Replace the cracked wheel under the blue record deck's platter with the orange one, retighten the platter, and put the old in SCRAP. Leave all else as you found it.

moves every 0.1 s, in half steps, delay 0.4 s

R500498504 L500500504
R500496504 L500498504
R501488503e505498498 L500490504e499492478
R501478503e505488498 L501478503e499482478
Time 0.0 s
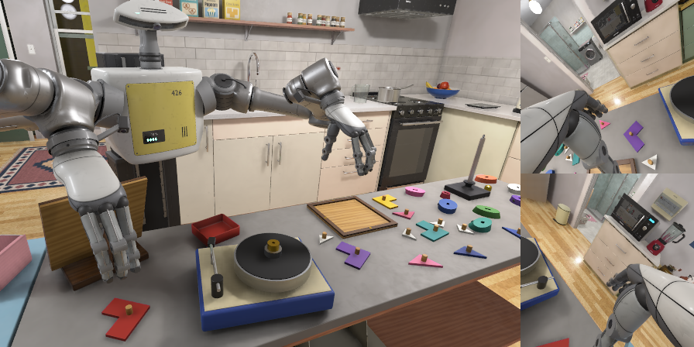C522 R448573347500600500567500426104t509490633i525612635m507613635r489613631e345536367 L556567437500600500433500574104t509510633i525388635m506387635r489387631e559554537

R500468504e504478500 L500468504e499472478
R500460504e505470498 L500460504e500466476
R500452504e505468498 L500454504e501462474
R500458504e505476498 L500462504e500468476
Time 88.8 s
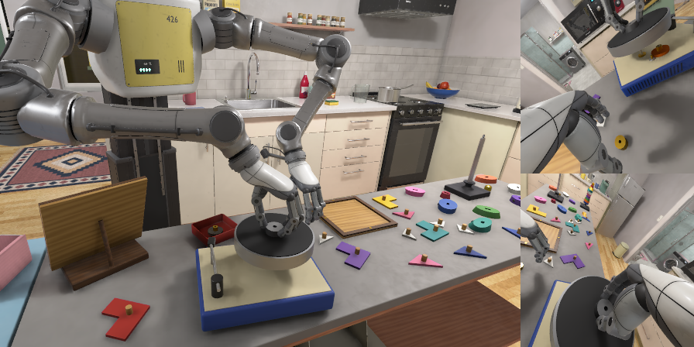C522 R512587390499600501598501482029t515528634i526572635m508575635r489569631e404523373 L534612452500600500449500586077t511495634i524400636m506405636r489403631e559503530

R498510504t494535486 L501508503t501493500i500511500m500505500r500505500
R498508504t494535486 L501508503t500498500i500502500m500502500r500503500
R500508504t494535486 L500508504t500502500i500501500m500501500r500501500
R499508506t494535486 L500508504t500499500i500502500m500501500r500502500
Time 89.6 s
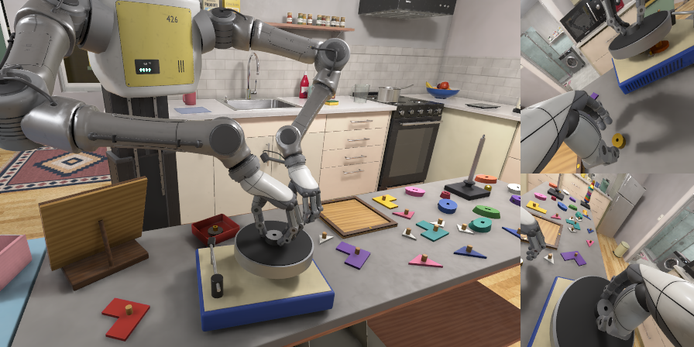C522 R512592390499600501598501481029t515528634i526572635m508575635r489569631e404525374 L534615451500600500449500586041t514478634i524420636m506423635r489422631e559505530

R500508504t494535486 L501510503
R500510504t494535486 L501510503t500501500
R498510504t494535486 L498510504
R500510504t494535486 L498510504
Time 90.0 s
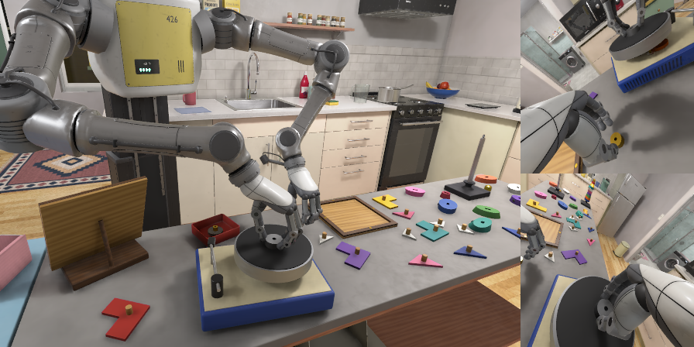C522 R512594390499600501598501481029t515528634i525572635m507575635r489569631e405526375 L534617451500600500449500586033t515473634i524425635m506424635r489423631e558507530

R500508504t494535486 L500510504
R500508504t494535486 L500510504
R500510504t494535486 L501512503e496506474
R500510504t494536486 L501512503
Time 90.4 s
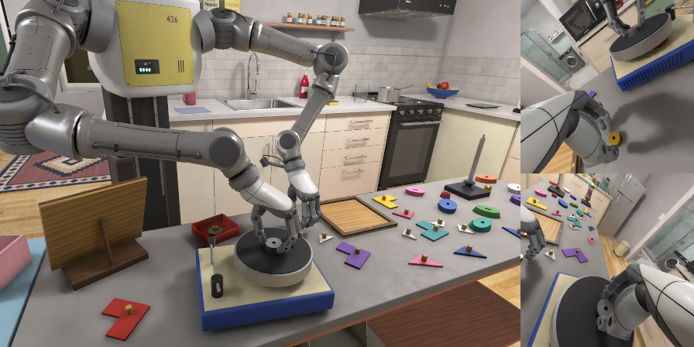C522 R512597390499600501598501481029t515528634i525572635m507575635r489569631e405527376 L534619451500600500449500586036t514475634i524423635m507423635r489423631e558509530

R498508504t494536486 L501510503
Rt494536486 L500510504
Rt494535486 L500508504
R500498504t494536486
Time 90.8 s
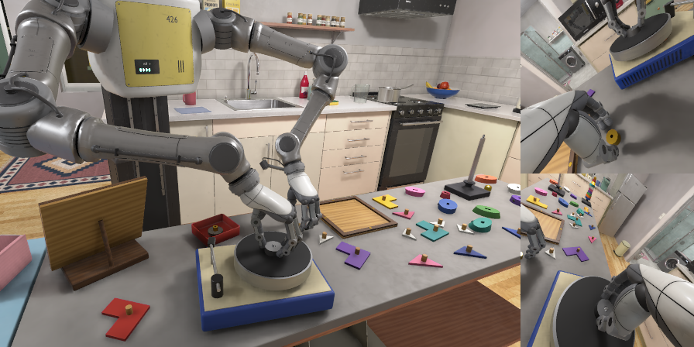C522 R512599390499600501598501482029t515528634i525572635m507574635r489569631e405529376 L534621451500600500449500586036t514475634i524424635m507423635r489423631e558510529

Rt494536486
Rt494536486
Rt494536486
R500500504t496520494i499488496m500493497 Lt500498500i500503500m499503500r500503500
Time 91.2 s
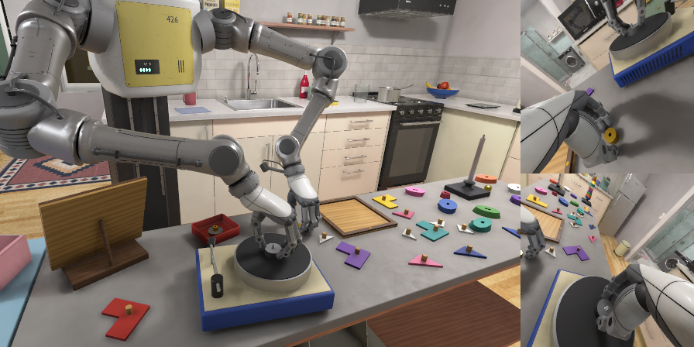C522 R512600390499600501598501482029t515528634i525572635m507574635r489569631e405529376 L534623452500600500449500586036t514475634i524424635m507423635r489423631e557511529

Rt500502500i500499500m500499500 Lt501496500i500505500m499505500r500505500
Rt500499500i500501500m500501500r500501500 Li500505500r500505500
Lt501496500i500505500m500505500r500505500
Ri499501500m500501500r500502500 Li500505500m500505500r500505500
Rt500500499i500501500m500501500r500502500 Lt500497500i500505500m500505500r500505500
Rt500497499i500505500m500505500r500505500 Lt500497500m500505500r500505500
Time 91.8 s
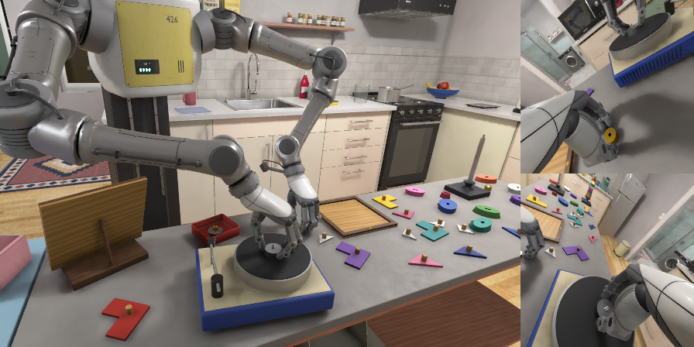C522 R512600390499600501598501481032t515526634i526573635m507575635r489569631e405529377 L534623452500600500449500586030t515473634i524427636m506427635r489426631e557511529

Rt499492499i500509499m500509500r500511500 Lt500501500i500500499m500505500r500505500
Rt499491500i499509500m500509500r500512500 Lm500505500r500505500
Rt499495500m500505500 Lt500495499i500504499m500501499r500505500
Rt500499501m500501501 Lt501486497i499509499m500501499
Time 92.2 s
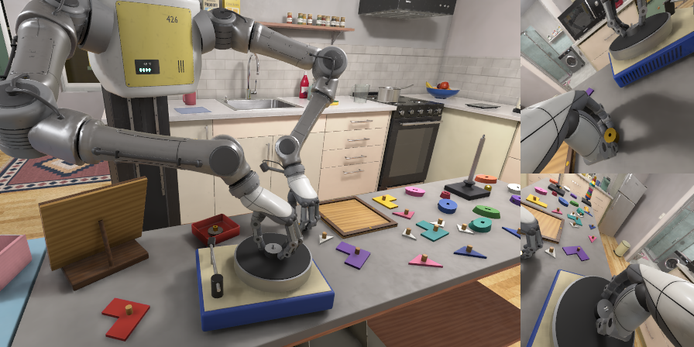C522 R512600390499600501598501482035t514525634i526574636m507576635r489571631e405529377 L534623452500600500449500586022t515470634i525431636m506433635r489432631e557511529

Rm500498500 Lt502484496i499509498
R497492505m500498500 L499494502t501485496m500503498
R497478505498502499500t500501500i500499500 L499482502t501485496i499509497m500504498
R497460503498504499500 L501464503t501486497i499510497
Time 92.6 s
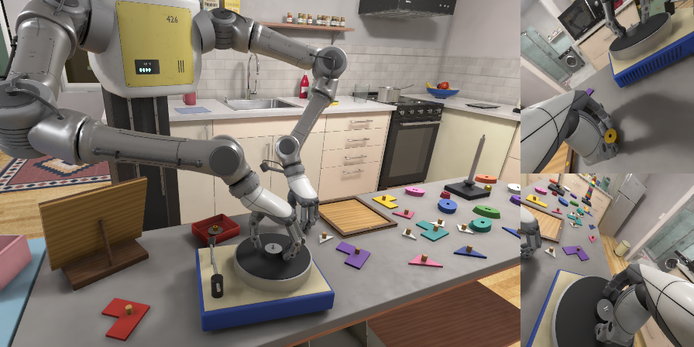C522 R512600390499600501598501481052t513517633i525584635m507585635r489583631e405529377 L534623452500600500449500586021t515471634i525433635m506435636r489438631e557511529

R491442500498506499500 L500444504t501486497e508458484
R473440492498508499500 L498426504t501485496e511438485
R445456477499510502500 L500410504t501483495i498512496m500505498e509430489
R424476465499510502500 L496404498501496498500t502481494i498513496m500506498e508426486
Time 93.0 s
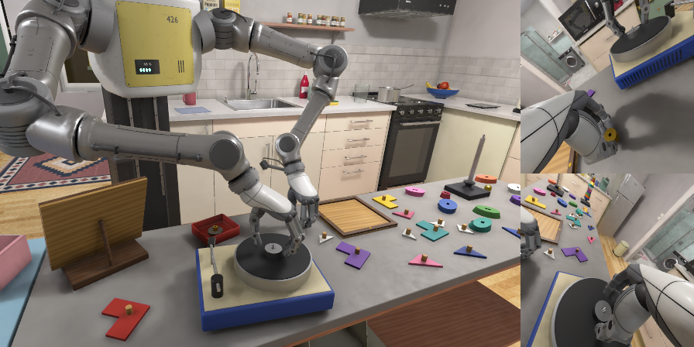C522 R512597390500600501598500480050t513518634i525584635m507583635r489584631e405528376 L534620451500600500449500586019t515469634i525433636m506434635r489439631e557510529

R410488456500510500500 L493408486500486500500t502480494e502436466
R405494452502512501500 L486424463502468501500t502480494
R404494451501512503500 L478450437502444501500t502481494i498514495
R405494452499510502500 L471476419500426500500t502481494e470520350
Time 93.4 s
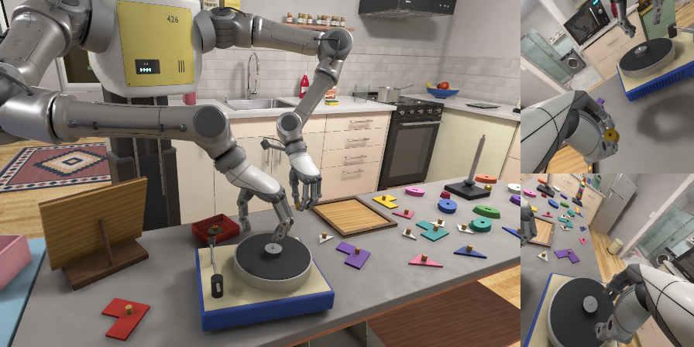C522 R503586386500600500596500474049t513518634i525583635m507583635r489584631e398522371 L534602451500600500449500586019t515468634i525433636m506434635r489439631e560497531

R405494452500510500500e408480499 L468492406501416498500t502481494e450538330
R405494452502510501500 L464500402501412498500t502481494e432550328
R403494453501510503500 L459502402501410498500t502481494e418554339
R408492456499510502500 L459500402501410498500t502481494e404554350
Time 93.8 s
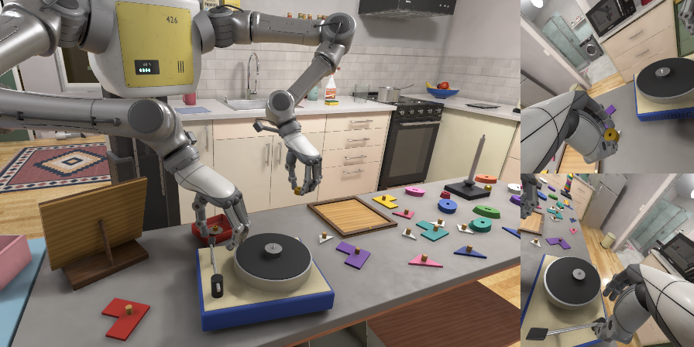C522 R482584375500600500594500465049t513518634i525583635m507583635r489584631e377518367 L530588441499600500424500565018t516468634i525433636m506434635r489439631e560488521

R418494462500510500500 L459500402499410497500t502481494e392552362
R433496469500508500500 L461500403498410499500t502481494e378552372
R455496479499506502500 L462500406500414500500t502481494e364550380
R474498490 L465504418500420500500t502481494e353548393
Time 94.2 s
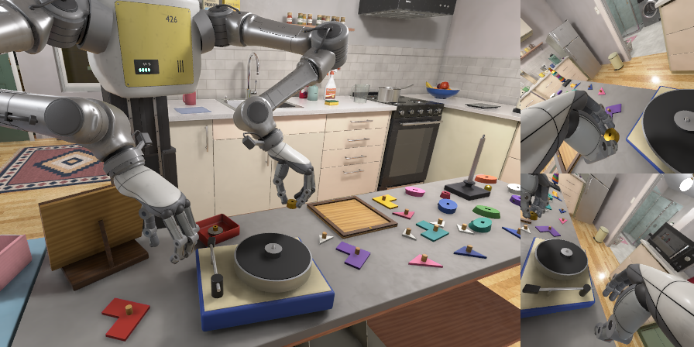C522 R461583363500600500591500458049t513518634i525583635m507583635r489584631e356511367 L523587419500600500400500505018t515468634i525433636m506434635r489439631e548496490

L472514441498430499500t502481494e357540414
L483522470498446499500t502481494
L492526494499464497500t502481494
L497522507498478499500t502481494e419522470
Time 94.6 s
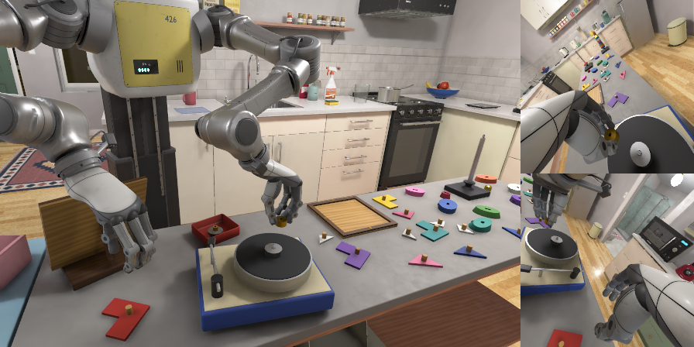C522 R448582356500600499588499453049t513518634i525583635m507583635r489584631e343505370 L515587397500600501419500442018t516468634i525433636m506434635r489439631e526506465

L499510513t502481494e445510477
R499500506 L499500511t502481494e455508479
Lt502481494
Lt502481494
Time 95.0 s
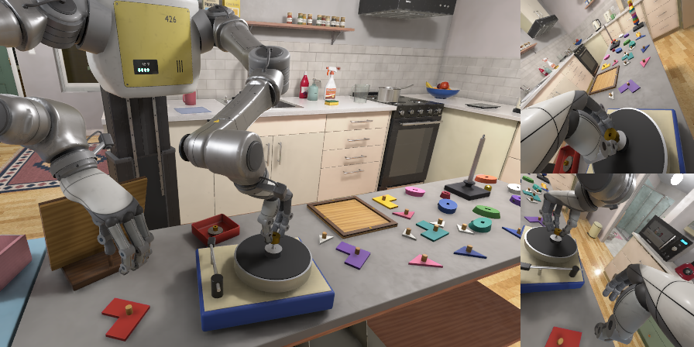C522 R447582355500600500588500453049t513518634i525583635m507583635r489584631e342504370 L512592390500600501444501417018t516468634i525433636m506434635r489439631e506512454

Lt502481494
Lt502481494
Lt502481494
Lt502481494
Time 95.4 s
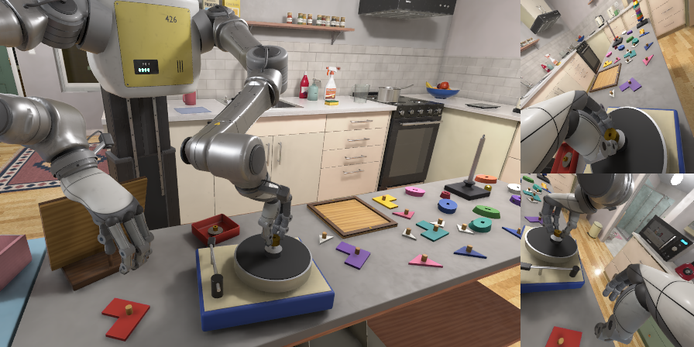C522 R447582356500600499588500453049t513518634i525583635m507583635r489584631e342504370 L512593390500600500447500415018t516468634i525433636m506434635r489439631e505512453

Lt502481494
Lt502481494
Lt502481494i498514495
L499500513t502481494
L499502513t502481494
L499504513t502481494
L499506511t502481494
L499508511t502481494
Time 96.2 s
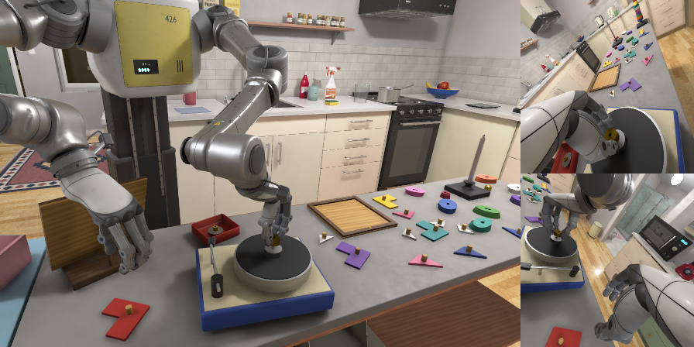C522 R447582355500600500588500453049t513518634i525583635m507583635r489584631e342504370 L512593390500600500447500415018t516468634i526433636m506434635r489439631e505512453

L498508510t502481494
L497506512t502481494i497515495
L499504513t502481494
Lt502483495i497513495m500505498
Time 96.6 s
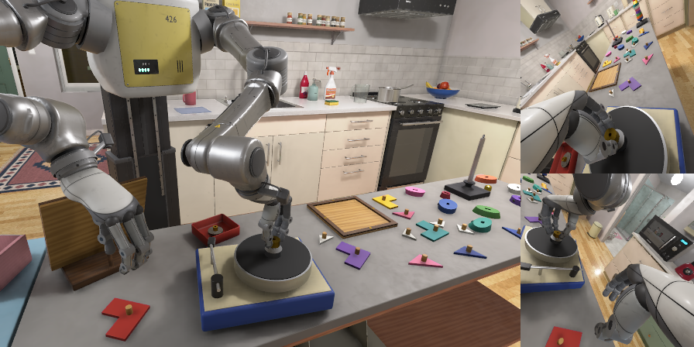C522 R447582356500600499588500453049t513518634i525583635m507583635r489584631e342504370 L512595390500600500447500415018t515468634i526433636m506434635r489439631e505513453

Lt502486496i498511496m500504498
Lt502483495i498513495
Lt502481494i498514495
L498500508500510500500t502481494
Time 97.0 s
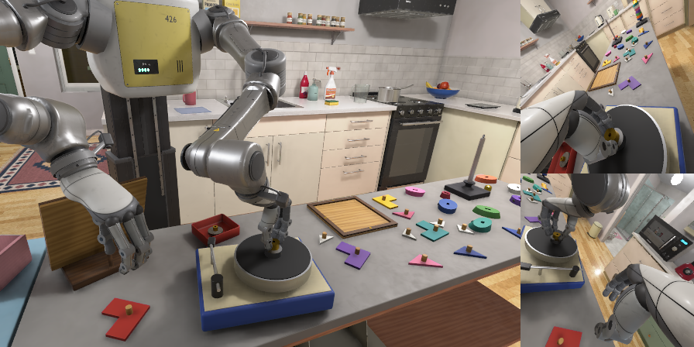C522 R447582356500600499588500453049t513518634i525583635m507583635r489584631e342504370 L512596390500600500447500415018t515468634i525434636m506434635r489439631e504514453

L499500506500530500500t502481494
L499500506498556499500t502482495
L502502505498584499500t502483495i498514495e534484513
L503502503500602500500t502483495
L503502503500606500500t502483495i498513495e544470518
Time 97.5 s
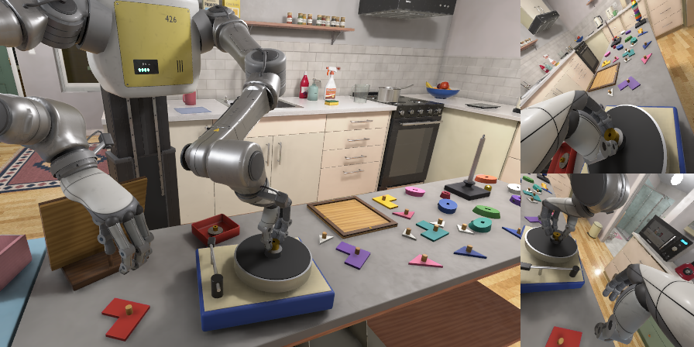C522 R447582356500600500588500453049t513518634i525583635m507583635r489584631e342504370 L512596390500600501444500417018t515468634i525434635m506434635r489439631e504514453

L501502503500604500500t502483495
L501502503499604502500t502483495
L501502503499606502500t502483495e547470532
L501502503499606502500t502483495i499513496
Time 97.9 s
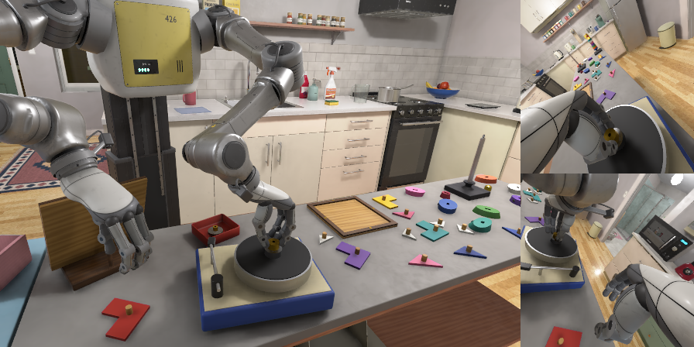C522 R447582356500600500588500453049t513518634i525583635m507583635r489584631e342504370 L512596390501600500408501462018t515468634i525433635m506434635r489439631e517509459

L501502503499606502500t502483495e541476536
L501502503499606502500t502483495
L501502503499606502500t502483495
L501502503499606502500t502483496e515486516
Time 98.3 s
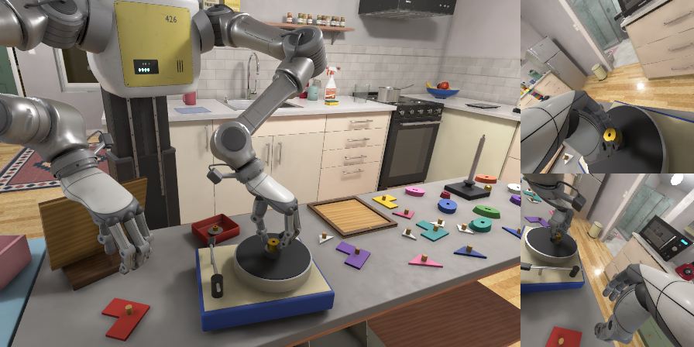C522 R447582356500600500588500453049t513518634i525583635m507583635r489584631e342504370 L512596390501600500408501540019t515469634i524433635m506434635r489439631e531500468

L501502503499606502500t502483496m500504499
L501502503501606503500t502483495
L501502503501606503500t502483495
L499502502501606503500t502483495
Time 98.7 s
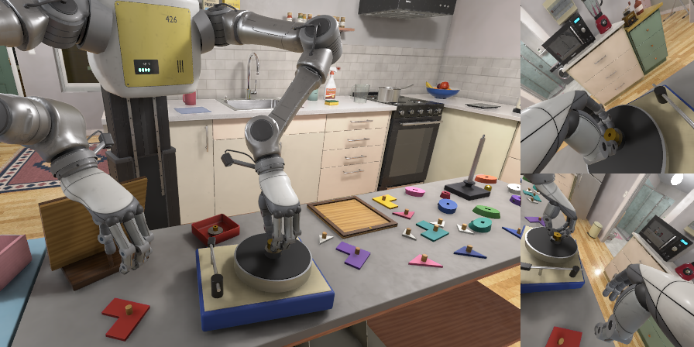C522 R447582356500600500588500453049t513518634i525583635m507583635r489584631e342504370 L512596390501600500466500594018t515469634i525434635m506434635r489439631e541494479

L499502502501606503500t502483495e439540432
L499502502499606502500t502483495e432580433
L499502506502594501500t502482495e426600442
L500502509503574499500t502482495e422602449
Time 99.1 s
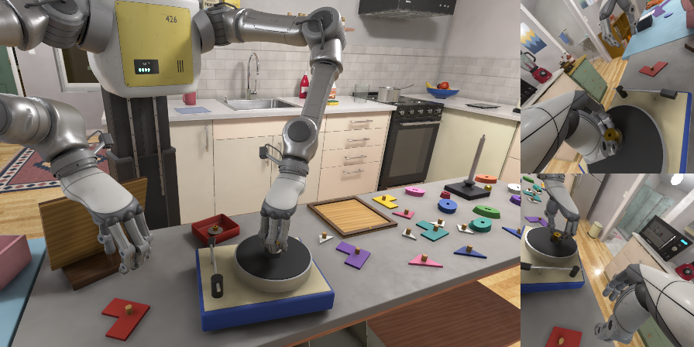C522 R447582356500600499588500453049t513518634i525583635m507583635r489584631e342504370 L512596390501600500536500593018t515469634i525434635m506434635r489439631e542489478

L500502509503548499500t502483495e429586459
L500502509502520501500
hold
hold
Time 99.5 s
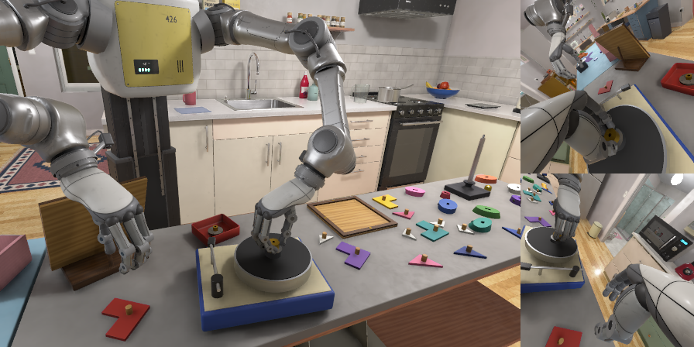C522 R447582356500600499588500453049t513518634i525583635m507583635r489584631e342504370 L512596390500600499595500531018t515469634i525434635m506435635r489439631e533498469

hold
Lt501491498i499507498m500502499
L500500509501496498500t500499500i500501500m500501500
L499500511500494500500t500501500i500499500m500499500r500499500
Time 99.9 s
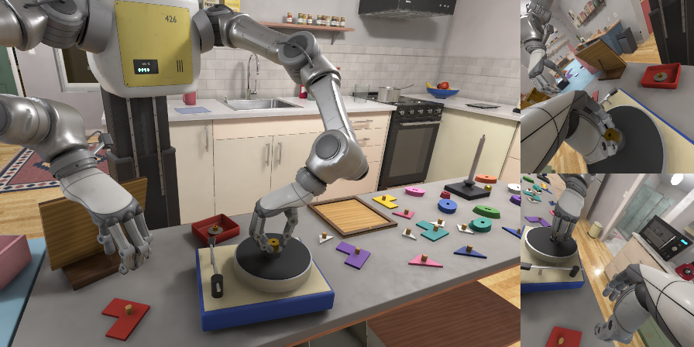C522 R447582356500600500588500453049t513518634i525583635m507583635r489584631e342504370 L512596390500600500600500509018t515469634i525434635m506434635r489439631e527505466

L500500509500488500500
L501500507500472500500t500501500i500499500m500499500r500498500
L500500504500452500500i500499500m500499500r500498500
L501500503498424499500t499504500i500495500m500496500r500495500
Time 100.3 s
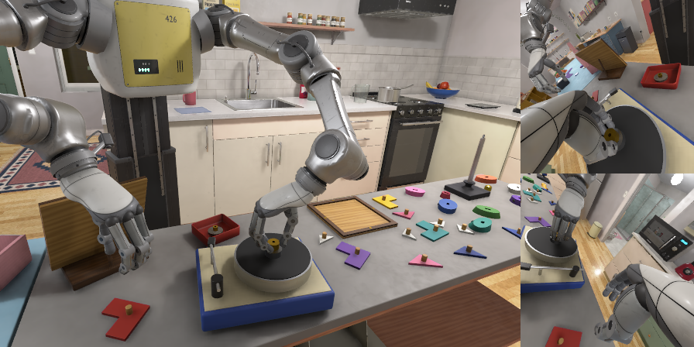C522 R447582355500600500588500453049t513518634i525583635m507583635r489584631e342504370 L512596390500600500599500510020t515470634i526433636m506434636r489439631e528504466

L502500501497402501500t499506499i499492499m500491499r500490500
L500498500497392501500t499504500i499494500m500491499r500489500
L500498500497392501500t500501500m500495500r500490500
L498496499497392501500m500499500
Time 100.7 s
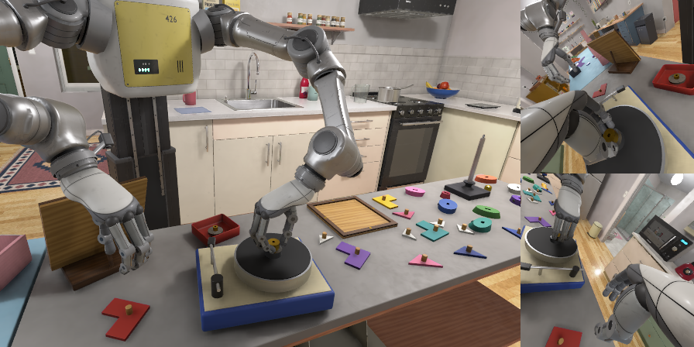C522 R447582356500600500588500453049t513518634i525583635m507583635r489584631e342504370 L512597390501600501593499536024t515471634i526431636m506431636r489437631e533501470

L498498499497392501500m500502500
L501498498497392501500t500499500e451466438
L504498500498392499500m500501500e457502450
L505500504499392497500
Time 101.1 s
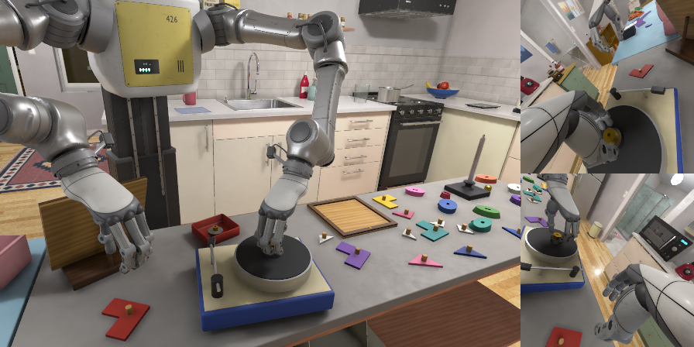C522 R447582356500600499588500453049t513518634i525583635m507583635r489584631e342504370 L512597390500600501540499591036t514475634i525424636m506423635r489425631e542492479

L503504508501392498500
L501502507501392498500
L499502506502392496500e423536434
L498502504502390496500
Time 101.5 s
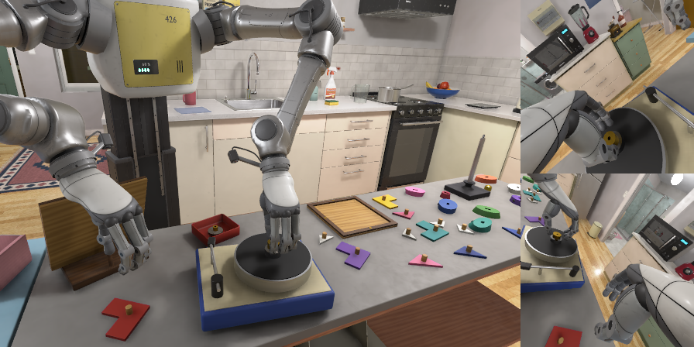C522 R447582355500600500588500453049t513518634i525583635m507583635r489584631e342504370 L512596389499600500462500593034t514475634i525425636m506424635r489424631e537484472

L497500503501392498500e426574451
L499500506501392498500
L502500510501392498500
L498500510501392498500
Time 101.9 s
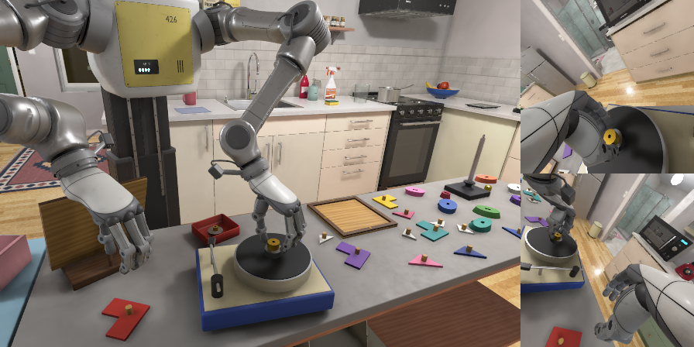C522 R447582356500600499588500453049t513518634i525583635m507583635r489584631e342504370 L512596389499600499407500537034t514474634i525425636m506424635r489423631e527488463

L495500511502396501500
L497500512502414501500
L498500514503438499500
L498498514501468498500
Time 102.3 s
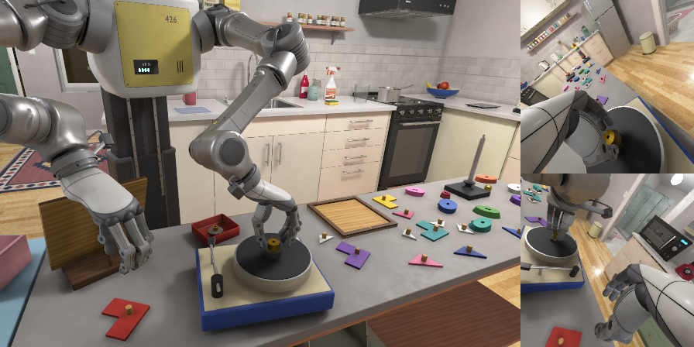C522 R448582356500600499588500453049t513518634i525583635m507583635r489584631e342504370 L513596389500600499409500458034t514474634i525425636m506424635r489423631e516500456

L498498514500490500500
hold
hold
Lt500498500i500502500m500501500r500502500
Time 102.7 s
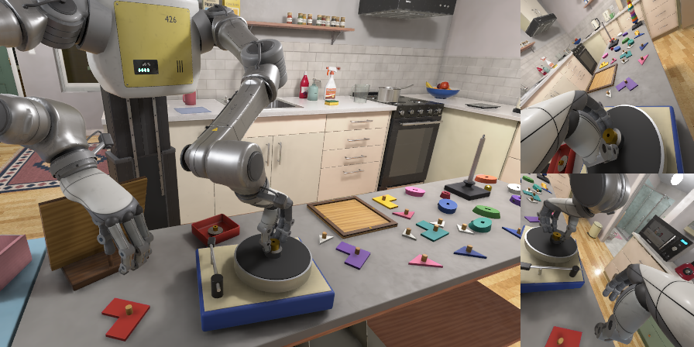C522 R447582355500600499588500453049t513518634i525583635m507583635r489584631e342504370 L512596389500600501443500418034t514474634i525425636m506424635r489423631e503509451

L498498510498502499500t501495500i500505500m500505500r500505500
L499496511498504499500i500505500r500505500
Lt501495500i500506500m500505500r500505500
L499498511500504500500t501496500i500506500m500505500r500505500
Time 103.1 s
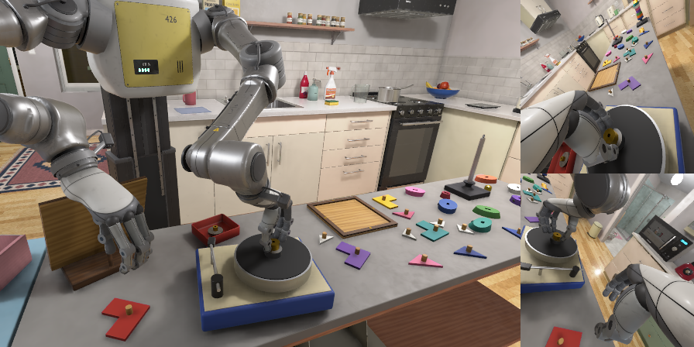C522 R447582356500600499588500453049t513518634i525583635m507583635r489584631e342504370 L512596390500600501447501415034t514474634i525425636m506424635r489423631e502510451

L499500511500508500500t500501500i500506500m500505500r500505500
L500498509500526500500i500501500m500502500r500505500
L499500506500546500500t501492498i500504498m500501499r500505500
L500502504498572499500t502483496i499507498m500502499
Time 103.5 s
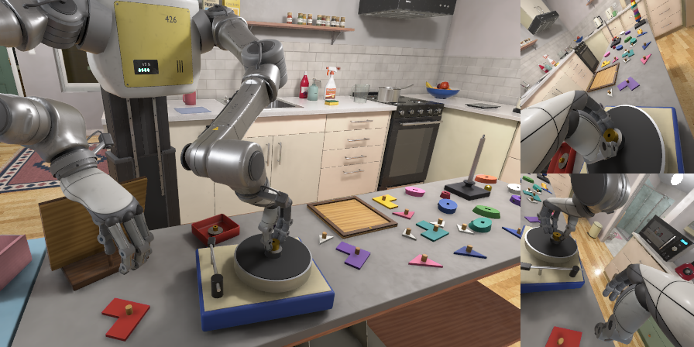C522 R447582356500600500588500453049t513518634i525583635m507583635r489584631e342504370 L512596390500600500445500416023t515470634i525431636m506430635r489429631e503509451

L499500502498594499500t502480494i499511496m500505498
L501500503500604500500t501482495
L503500503500606500500t501482495i498512496m500507497r500501500
L503500503500604500500t501482495
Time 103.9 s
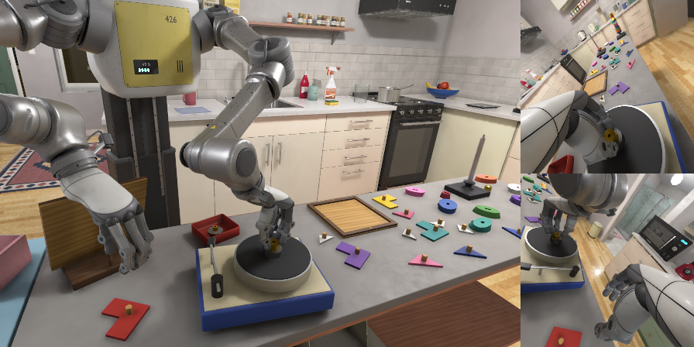C522 R447582356500600500588500453049t513518634i525583635m507583635r489584631e342504370 L512596390500600500425500434021t515469634i525433635m506431635r489436632e508507453

L501500503499604502500t501482495i498511497m500506498e544472529
L501500503499604502500t501481494i499510497
L501500503499604502500t501481494e542482537
L503500503499604502500t501481494e538480537
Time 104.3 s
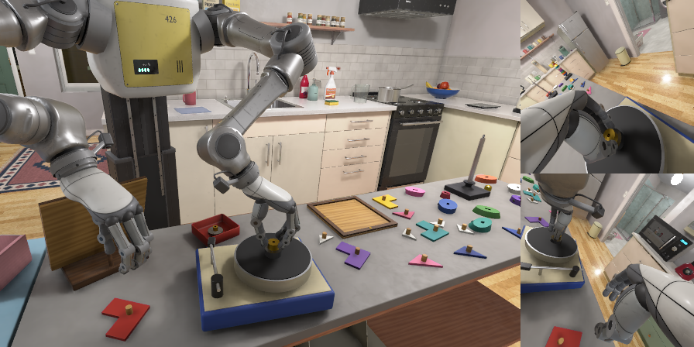C522 R447582356500600500588500453049t513518634i525583635m507583635r489584631e342504370 L512596389501600500400501506019t515468634i525434635m506432635r489437631e522500460

L503500503499606502500t501481495
L501500503499606502500t501481494
L502500501499604502500t501481495
L504500502499604502500t501481494
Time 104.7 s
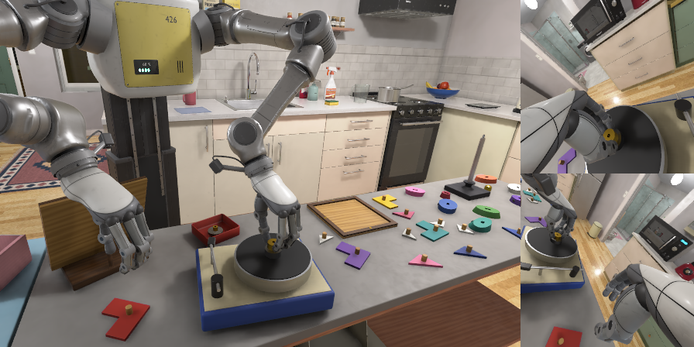C522 R447582356500600500588500453049t513518634i525583635m507583635r489584631e342504370 L511596389501600500434500576019t515468634i525434635m506432635r489438631e534492469

L502500501499604502500t501481494
L502500501499606502500t501481494e469528462
L502500501501604503500t501480494
L503500503502604501500t501479493i499508497m500503498
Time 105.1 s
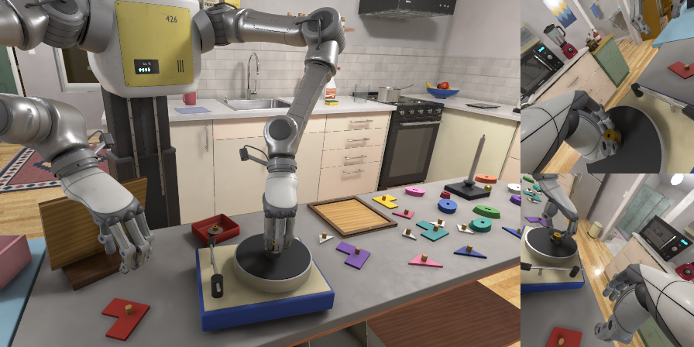C522 R448582356500600499588500453049t513518634i525583635m507583635r489584631e342504370 L511596390501600500509499600019t515469634i525434635m506432635r489438631e542490479

L501500503501602503500t501480494m500504498
L500500504502582501500t501480494e419588436
L499498506502558501500t501481495i498510497
L499500506502530501500t501481495
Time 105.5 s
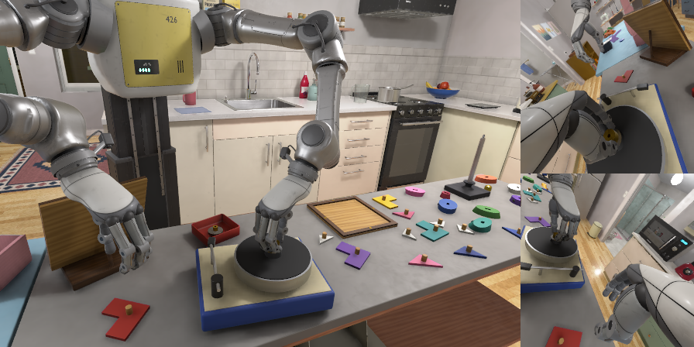C522 R447582356500600499588500453049t513518634i525583635m507583635r489584631e342504370 L511597390501600500578499562019t515469634i525435635m507433635r489438631e540492476

Lt501482494
Lt501482494i498511496
Lt501482494
Lt500486496i498508497m500504498
